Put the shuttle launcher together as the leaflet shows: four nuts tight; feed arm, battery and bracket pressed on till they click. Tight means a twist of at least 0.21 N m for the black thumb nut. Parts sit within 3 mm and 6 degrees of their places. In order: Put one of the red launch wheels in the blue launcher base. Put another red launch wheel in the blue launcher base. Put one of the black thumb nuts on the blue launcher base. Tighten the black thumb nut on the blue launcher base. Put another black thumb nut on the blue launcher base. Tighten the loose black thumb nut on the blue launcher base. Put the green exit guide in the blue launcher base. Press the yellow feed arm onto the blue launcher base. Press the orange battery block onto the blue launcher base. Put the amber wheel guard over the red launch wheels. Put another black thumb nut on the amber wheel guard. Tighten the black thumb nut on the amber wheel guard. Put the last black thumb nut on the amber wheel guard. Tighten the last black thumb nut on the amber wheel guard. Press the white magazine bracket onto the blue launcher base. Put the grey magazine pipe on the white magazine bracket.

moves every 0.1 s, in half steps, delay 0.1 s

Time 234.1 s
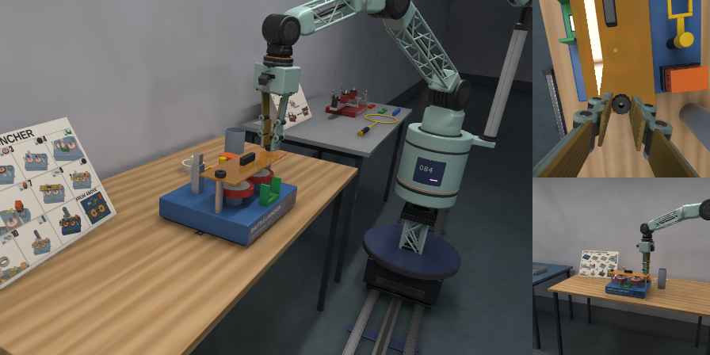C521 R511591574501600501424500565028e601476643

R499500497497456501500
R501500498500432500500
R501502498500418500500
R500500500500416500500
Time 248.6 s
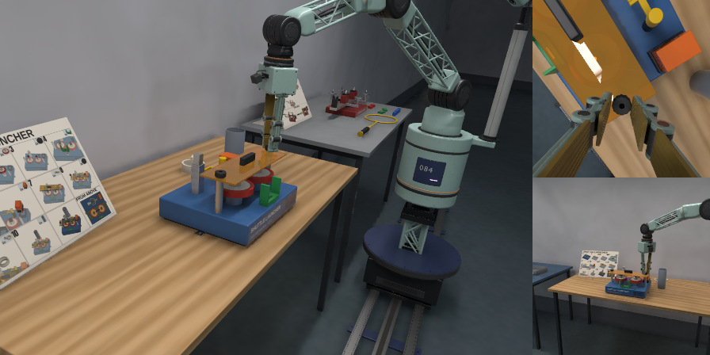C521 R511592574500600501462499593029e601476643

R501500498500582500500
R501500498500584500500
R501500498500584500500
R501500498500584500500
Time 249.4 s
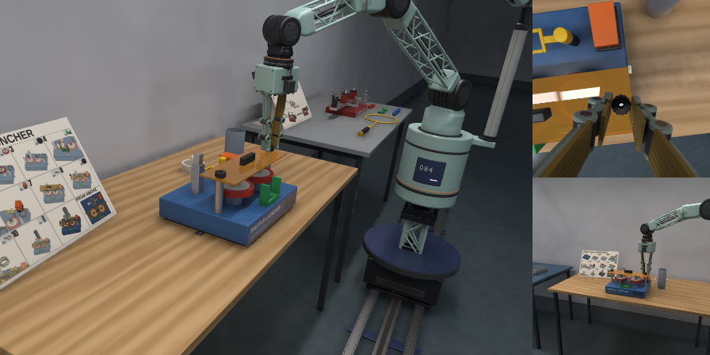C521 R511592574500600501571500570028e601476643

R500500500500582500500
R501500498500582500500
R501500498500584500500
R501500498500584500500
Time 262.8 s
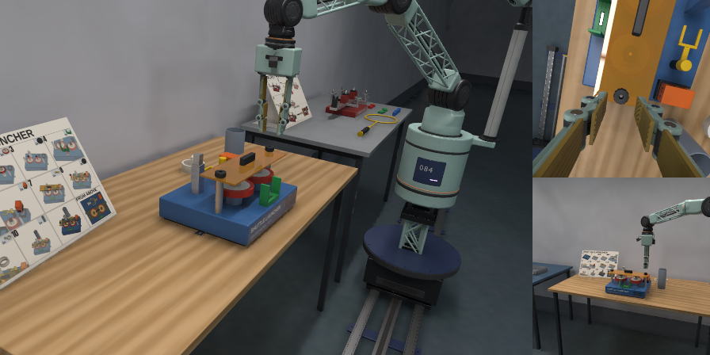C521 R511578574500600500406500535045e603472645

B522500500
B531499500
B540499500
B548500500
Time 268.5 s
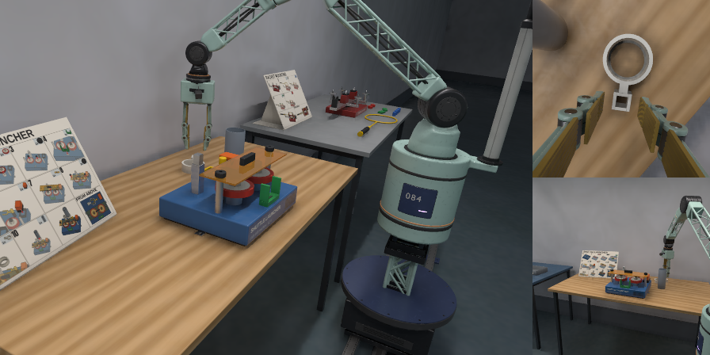C521 R442620645501600499400501496055e536464642

hold
hold
R500506500
R500514500
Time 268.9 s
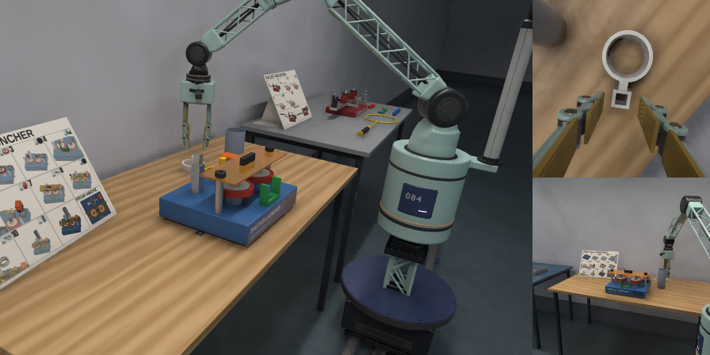C521 R442620646500600500400500496055e536464642

R499528502
R499536502
R500542504
R501542503499500502500
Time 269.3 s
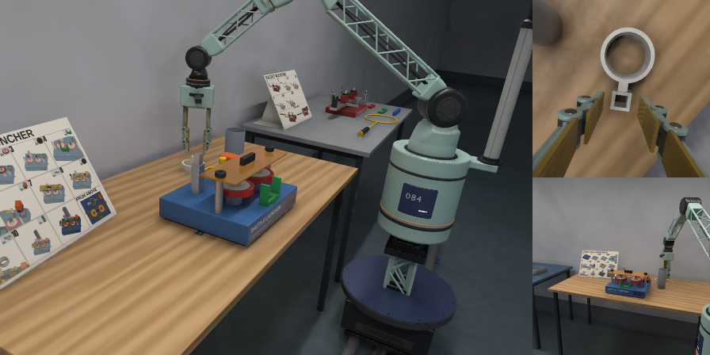C521 R441625646500600500400500496055e534467642

R499536502
R500526500
R500516500
R500510500500500500460
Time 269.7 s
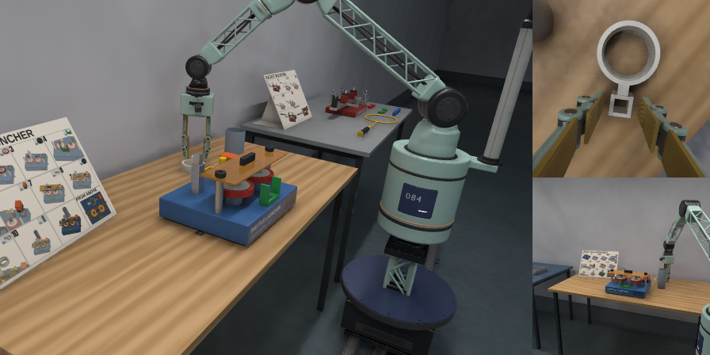C521 R441633646500600500400500496055e531471643

R500504500500500500460
R500502500500500500460
R500500500500500500460
R500500500500500500467
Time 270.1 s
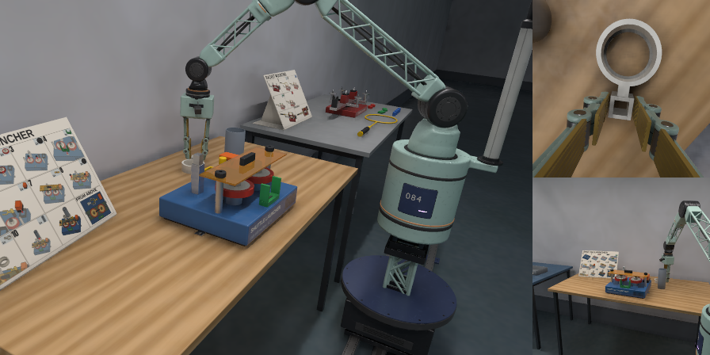C521 R441634646500600500400500496032e530472643

hold
hold
hold
R500490500
R501480498500498500500
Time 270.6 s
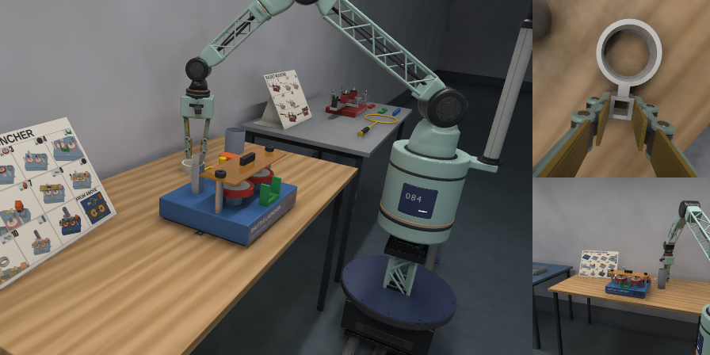C521 R441634646500600500400500496032e530472643

R503460490500492500500
R505446478500484500500
R507426459500472500500
R510416440501460498500
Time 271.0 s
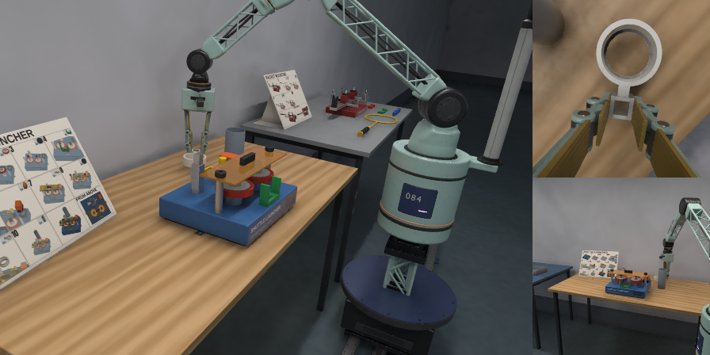C521 R442625643499600500401499488032e534467642

R513410421501448498500
R515410407499438497500
R517416399499430497500
R518426397499428497500
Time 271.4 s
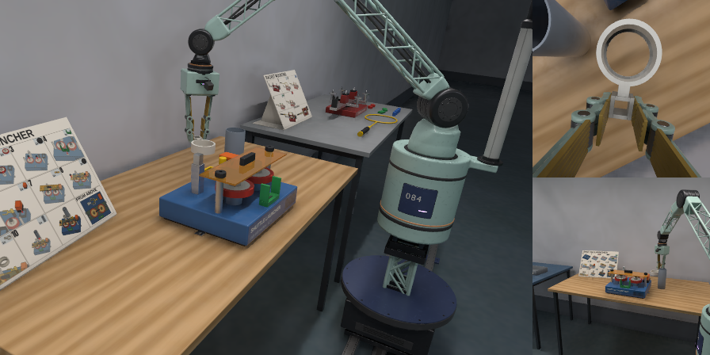C521 R445606626499600501413499450032e542456632

R516438396499428497500
R516448396499430497500
R516462396497430496500
R518470397496428498500
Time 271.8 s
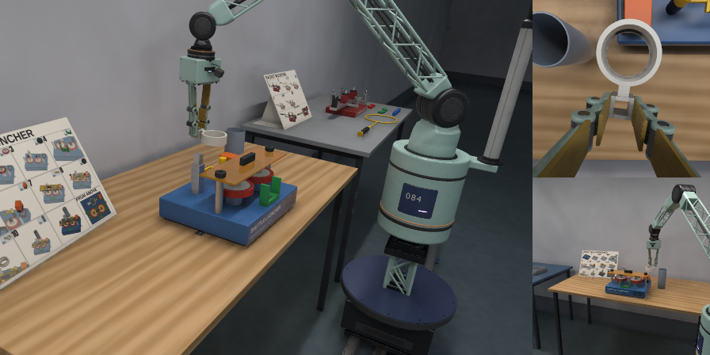C521 R449594605499600501450501413032e549449621

R518476397498428499500
R519476395498430499500
R517478395498430499500
R518476397498430499500
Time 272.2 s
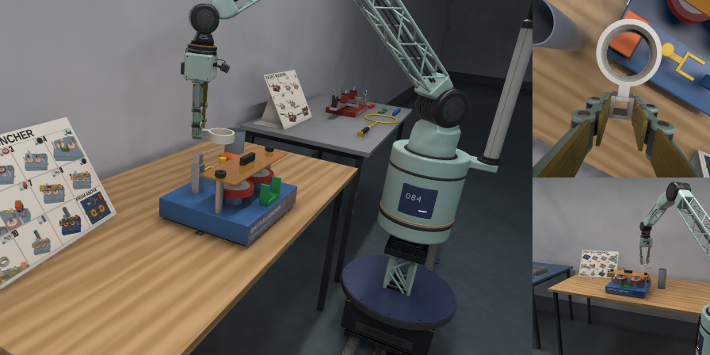C521 R452589583499600501500501400032e553447609

R518476397498430499500
R518476397498430499500
R516478396497430496500
R517482399499430497500
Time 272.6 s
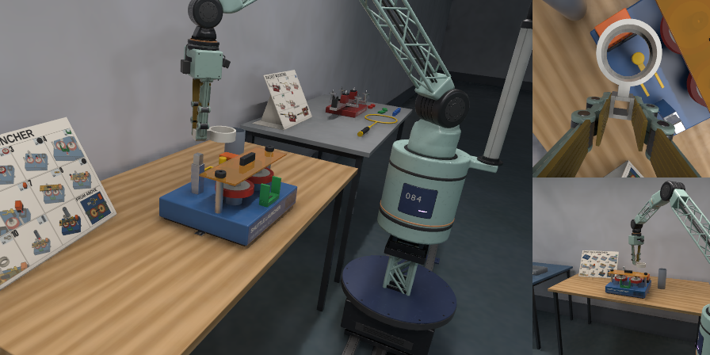C521 R456583561499600501550501414032e557447598

R516490405498434499500
R515496413497442501500
R512502432496454500500
R509508451496466498500
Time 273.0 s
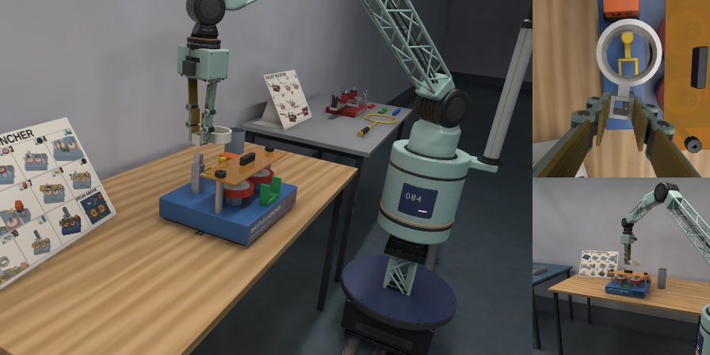C521 R459581542499600501583501445032e558450588

R505510471498480499500
R501510485498490499500
R499508497
hold
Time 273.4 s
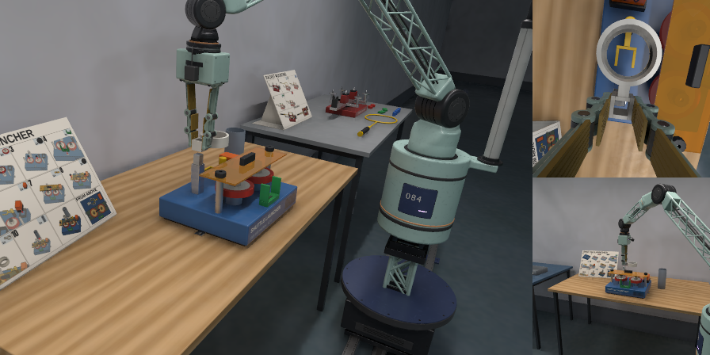C521 R460584536500600500590500457032e558452584

hold
hold
hold
R498504499502500501500
R496508498
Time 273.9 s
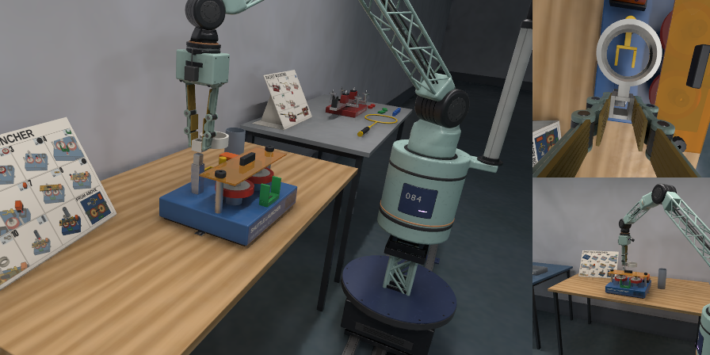C521 R460584537500600500590500457032e558452584

R496512498
R498510499
R500510500499502502500
R500510500
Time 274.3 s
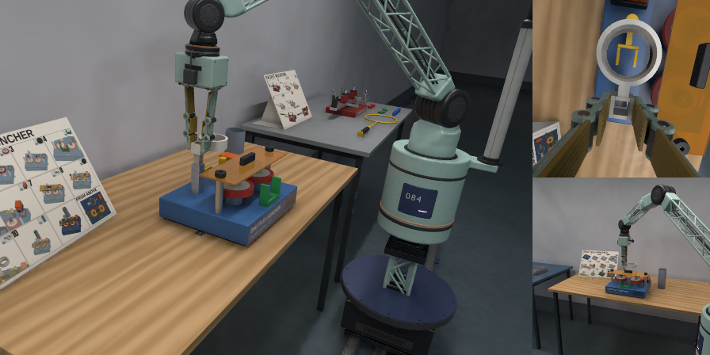C521 R460586536500600500590500457032e557453583

R500510500
R500512500
R500512500
R500512500
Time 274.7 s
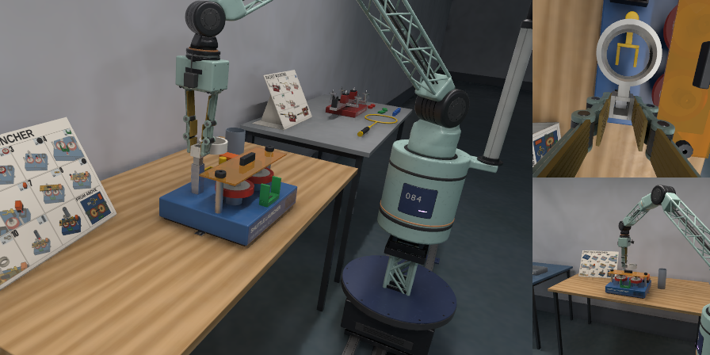C521 R460588536499600500590501456032e557453583

R500510500
R500512500
R500512500
R500512500
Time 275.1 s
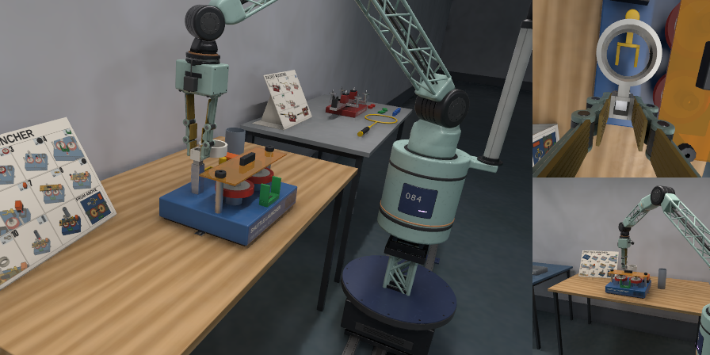C521 R460591536499600500590501456032e556454583

R500510500
R500512500
R500512500
R500512500
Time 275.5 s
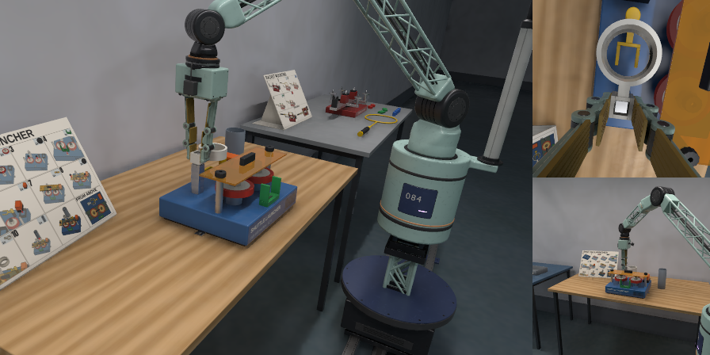C521 R460593536499600500590501456032e555455583

R500514500
R500518500
R500524500
R500528500
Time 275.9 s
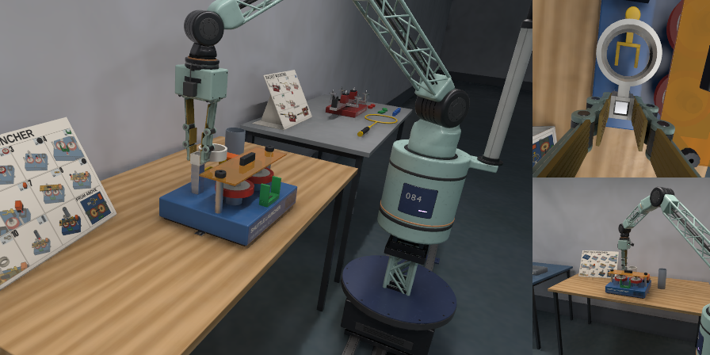C521 R460594536500600500590500456032e555456583

R498500499500500500500
R500500500
hold
hold
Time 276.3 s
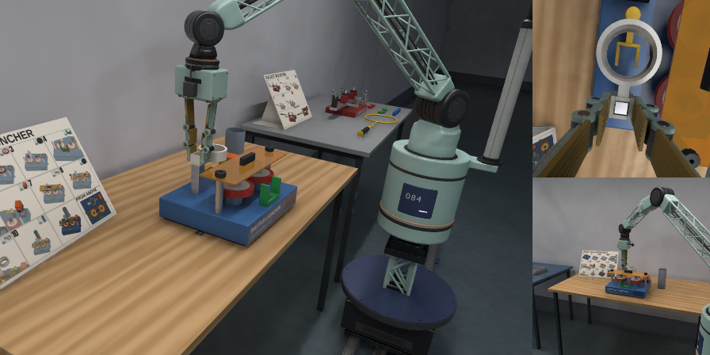C521 R460594537500600500590500456032e555456583

hold
hold
R500498500
R500496500
hold
hold
R500500500
hold
hold
hold
R500500500500500500517
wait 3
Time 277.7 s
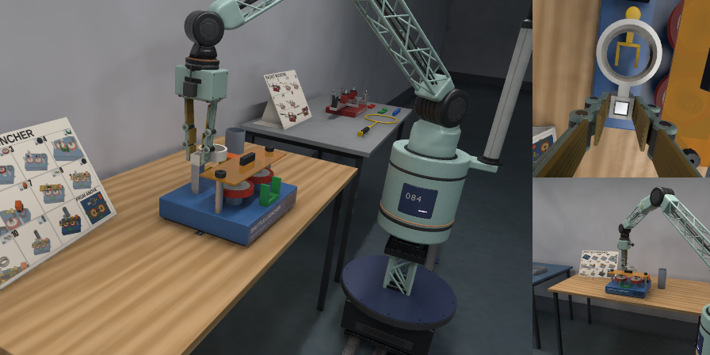C521 R460594536500600500590500456042e555456583

hold
hold
R500490500
R501476503
R504462506502496501500
